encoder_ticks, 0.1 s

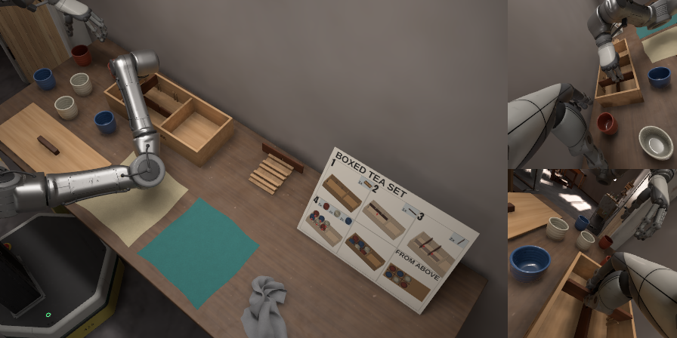R joints 65 34 -34 101 92 -88 -24, 615 -18 90, 2 2 -100, -10 99 2, 1, tips 17 40 134, 26 56 135, 7 58 135, -11 47 60. L joints 72 74 -42 118 98 -72 13, 599 221 203, 0 0 -100, -64 77 0, 104, tips 9 10 133, 25 -112 135, 6 -113 135, -11 -113 131. Torso joints 536. Base. Camera 181 -1182 1300, 36 43 -83, 75 -66 -2
2791,2436,1657,3201,3099,1052,1776,1,17,40,134,26,56,135,7,58,135,-11,47,60,2870,2893,1575,3388,3167,1225,2193,104,9,10,133,25,-112,135,6,-113,135,-11,-113,131,536,0,0,2048

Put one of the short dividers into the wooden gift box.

2791,2434,1655,3200,3097,1053,1776,0,21,52,130,23,47,132,7,54,133,-11,47,60,2870,2893,1575,3388,3167,1225,2193,104,9,10,133,25,-112,135,6,-113,135,-11,-113,131,536,0,0,2048
